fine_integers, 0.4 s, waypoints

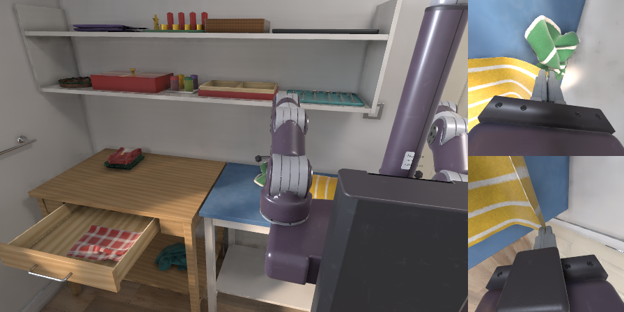R 653 -258 939, 66 -7 -75, 75 3 66, 2. L 651 248 930, 65 6 -76, 76 -3 65, 7. Base. Camera -523 194 1537, 88 20 -42, 23 -97 1
65282,-25832,93863,17736,17751,5959,195,65093,24828,93004,18401,18291,7454,652,0,0,0

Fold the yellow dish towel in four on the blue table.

61049,-26030,93108,17663,17672,6062,0,60815,24635,92320,18246,18183,7578,735,50,3,0
